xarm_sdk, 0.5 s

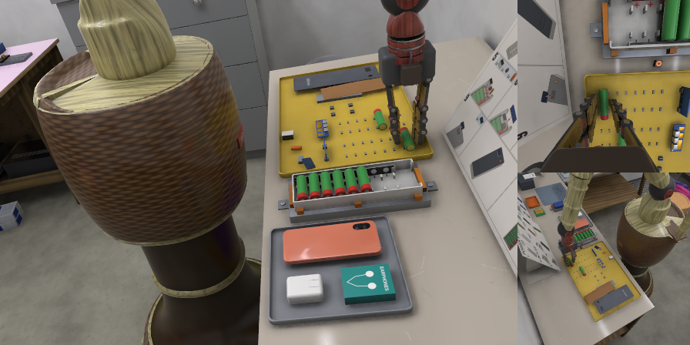R 543 -15 789, 0 0 -100, -100 -8 0, 27. Camera 435 -822 1314, -20 79 -58, 98 11 -19
arm.set_servo_cartesian([542.8, -14.7, 788.7, -179.7, 0.1, -85.5])
arm.set_gripper_position(174)

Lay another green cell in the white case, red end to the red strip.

arm.set_servo_cartesian([542.5, -15.0, 789.2, -179.7, 0.1, -85.5])
arm.set_gripper_position(78)
